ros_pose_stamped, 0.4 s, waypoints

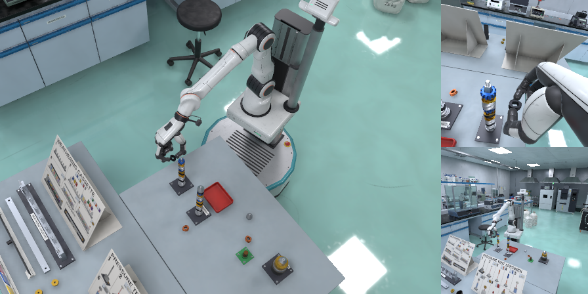R 681 -57 168, 20 36 -91, 89 -46 1, 12, tips 24 42 154, 25 88 156, 9 64 89, -14 60 80, -31 59 73. Base. Camera 1403 615 1805, -47 -28 -84, -61 79 8
pose: {position: {x: 0.6807, y: -0.0566, z: 0.1683}, orientation: {x: -0.834, y: -0.509, z: -0.184, w: 0.106}}
gripper: {position: 0.0122}
thumb: {thumb_x: 0.0241, thumb_y: 0.0422, thumb_z: 0.1543}
index: {index_x: 0.0249, index_y: 0.0876, index_z: 0.1564}
middle: {middle_x: 0.0088, middle_y: 0.0639, middle_z: 0.0894}
ring: {ring_x: -0.0140, ring_y: 0.0598, ring_z: 0.0801}
little: {little_x: -0.0307, little_y: 0.0591, little_z: 0.0726}
base: {forward: 0.0000, left: 0.0000, turn_left: 0.000}

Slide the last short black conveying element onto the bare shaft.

pose: {position: {x: 0.6709, y: -0.0313, z: 0.2550}, orientation: {x: -0.856, y: -0.472, z: -0.183, w: 0.102}}
gripper: {position: 0.0000}
thumb: {thumb_x: 0.0250, thumb_y: 0.0498, thumb_z: 0.1519}
index: {index_x: 0.0261, index_y: 0.0798, index_z: 0.1531}
middle: {middle_x: 0.0088, middle_y: 0.0634, middle_z: 0.0897}
ring: {ring_x: -0.0150, ring_y: 0.0617, ring_z: 0.0792}
little: {little_x: -0.0299, little_y: 0.0588, little_z: 0.0731}
